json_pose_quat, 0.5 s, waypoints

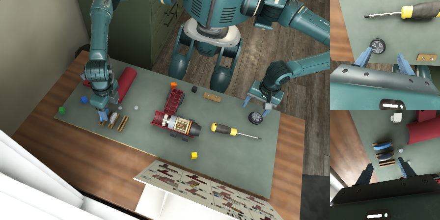R 610 -233 110, 0 1 -100, -100 0 0, 71. L 379 285 82, 2 0 -100, -17 -99 0, 71. Base. Camera 973 99 839, -51 -16 -85, -36 93 3
{"right": {"position": [0.610, -0.233, 0.110], "rotation": [0.002, -0.708, 0.706, 0.002], "gripper": 0.071}, "left": {"position": [0.379, 0.285, 0.082], "rotation": [0.001, 0.996, -0.084, 0.011], "gripper": 0.071}, "base": [0.000, 0.000, 0.000]}

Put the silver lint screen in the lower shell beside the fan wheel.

{"right": {"position": [0.611, -0.235, 0.102], "rotation": [0.000, -0.707, 0.708, -0.001]}, "left": {"position": [0.377, 0.310, 0.064], "rotation": [-0.001, 0.995, -0.096, 0.001]}, "base": [0.000, 0.000, 0.001]}
